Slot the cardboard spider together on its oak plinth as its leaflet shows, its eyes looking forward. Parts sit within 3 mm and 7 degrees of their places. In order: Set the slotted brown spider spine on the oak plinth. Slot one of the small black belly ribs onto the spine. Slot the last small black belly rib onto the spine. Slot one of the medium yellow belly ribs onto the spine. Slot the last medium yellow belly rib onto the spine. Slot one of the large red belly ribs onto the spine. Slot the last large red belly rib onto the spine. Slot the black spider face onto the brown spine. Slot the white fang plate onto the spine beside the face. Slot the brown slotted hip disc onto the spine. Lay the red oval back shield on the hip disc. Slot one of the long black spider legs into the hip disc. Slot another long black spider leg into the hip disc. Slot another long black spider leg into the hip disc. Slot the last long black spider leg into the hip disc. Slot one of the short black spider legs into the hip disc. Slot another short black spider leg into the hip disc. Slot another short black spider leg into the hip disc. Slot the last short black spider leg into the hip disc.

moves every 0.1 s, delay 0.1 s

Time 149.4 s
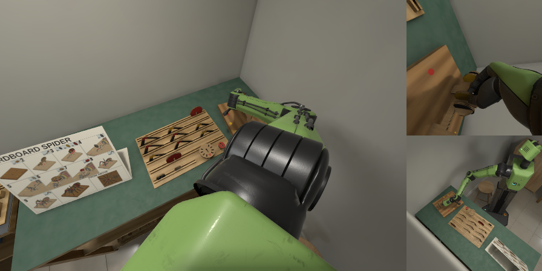C558 R556669409562576521471497596002t515538624i525554625m506555625r490543556e569598320 E448558

Rt501509497m499495497
Rt501504499i499498499m500498499
Rt500499500i500501500m500501500
Rt500498500i500502500m500502500
Rt500497500i500503500m500503500
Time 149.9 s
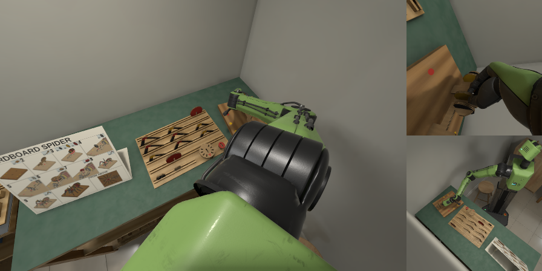C559 R556669409562576521471497596003t515537624i524555625m506556625r490543556e569598320 E448558

Rt500497500i500503500m500503500
Ri500504500r500500501
Rr500498505
Rm500501500
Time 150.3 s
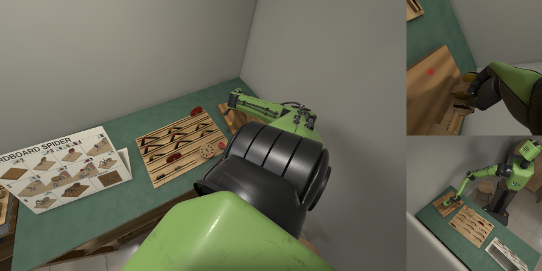C559 R556669409562576521471497596010t515534624i524559625m506559625r490543556e569598320 E448558

Rr500499503
hold
hold
R500498499
R500493499e500494500
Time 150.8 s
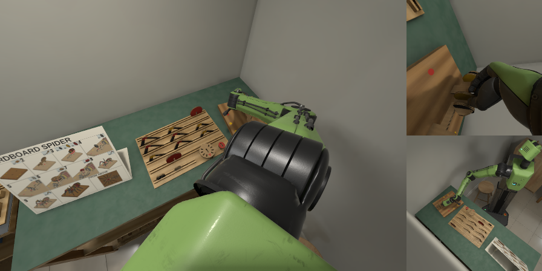C559 R556669409562576521471497596011t515534624i524560625m506560625r490541560e569598320 E448558

R500487500r500500501e499488500
R500485500r500499503e499485500
R500490500i499500500r500499504e499490500
Rr500499504
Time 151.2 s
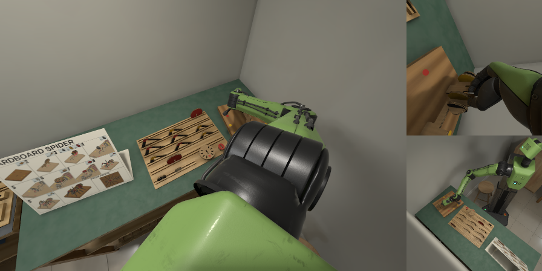C558 R556669409562576521471497596012t515533624i524560625m506560625r490540562e569599320 E448558

R500500500
hold
hold
hold
B500500508
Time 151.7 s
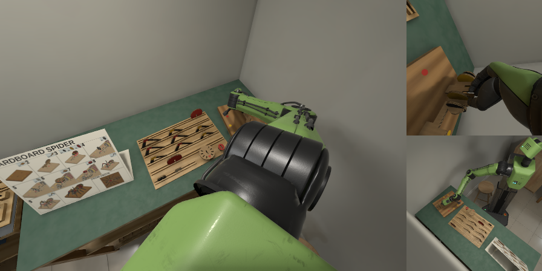C559 R556669409562576521471497596012t515533624i523560625m506560625r490540565e569598320 E448558

B500500523
R498499500 B500500541
B500500554
R497499500 B500500563
